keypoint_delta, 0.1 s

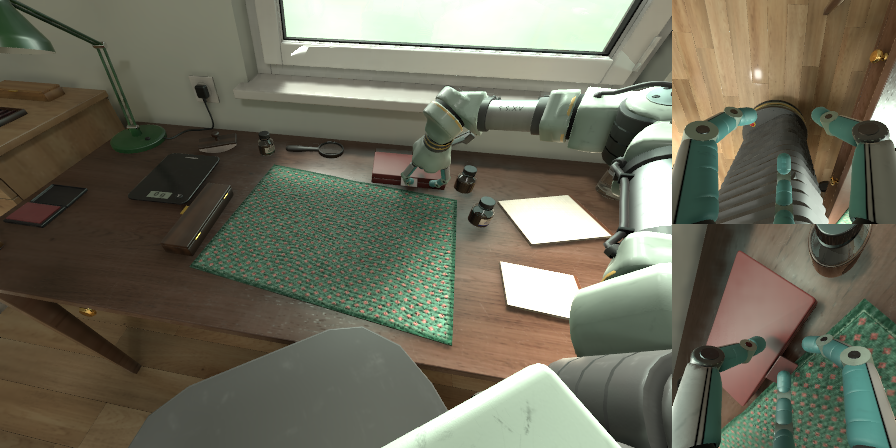R 230 453 615, 7 91 41, -14 42 -90, 48, tips 0 -32 146, 28 16 147, -27 16 146. L -490 351 41, 0 100 0, -38 0 92, 71, tips 0 44 147, 37 -22 147, -37 -22 147. Base. Head -23 46. Camera 1251, 0 72 69, 100 0 0

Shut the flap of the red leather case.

R504507519498514486496505473t500500500i500500500m500500500 L500500500498500504502500495t500500499i501499500m499499500 B500500500
